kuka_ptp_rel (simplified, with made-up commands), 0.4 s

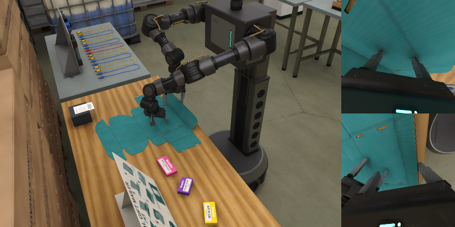R joints 94 1 -121 110 -57 -19 106, 445 -23 79, 22 9 -97, -98 1 -22, 102. L joints 78 -10 -131 33 -49 53 15, 558 -9 18, -35 -35 -87, 71 -71 0, 79. Torso joints 781. Base. Camera 1062 1253 1117, -33 -71 -62, -88 47 -7

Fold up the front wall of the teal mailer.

R: PTP_REL {A1 -2.21, A2 4.70, A3 -1.40, A4 5.92, A5 5.79, A6 -14.84, A7 -0.74}
R: GRIP(52.1)
L: PTP_REL {A1 0.15, A2 0.06, A3 0.23, A4 0.25, A5 -0.20, A6 -0.19, A7 -0.04}
L: GRIP(80.0)
SET_torso({t1 -1.0})
